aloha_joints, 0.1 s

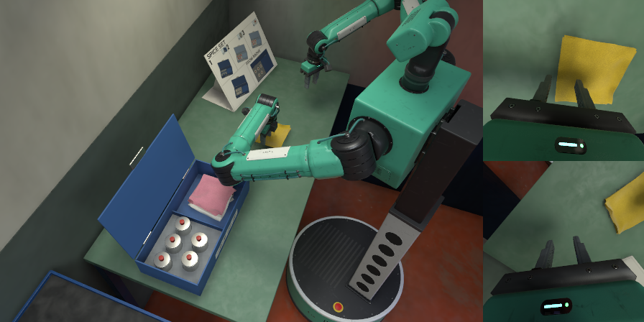R joints 102 49 -120 115 -91 68 -105, 510 -242 1020, 0 1 -100, 18 98 0, 38. L joints 61 26 -86 99 -117 82 86, 522 47 892, 1 -5 -100, 22 -97 5, 46. Torso joints 762. Base. Camera -140 946 2135, 41 -46 -78, -75 -66 -1
[1.064, 0.450, -1.507, 1.723, -2.044, 1.428, 1.502, 0.42, 1.782, 0.862, -2.093, 2.015, -1.597, 1.182, -1.839, 0.35, 0.762, 0.000, 0.000, 0.000]

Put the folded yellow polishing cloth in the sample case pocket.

[1.048, 0.438, -1.516, 1.696, -2.060, 1.407, 1.494, 0.42, 1.782, 0.862, -2.093, 2.015, -1.597, 1.182, -1.839, 0.35, 0.762, 0.000, 0.000, 0.000]
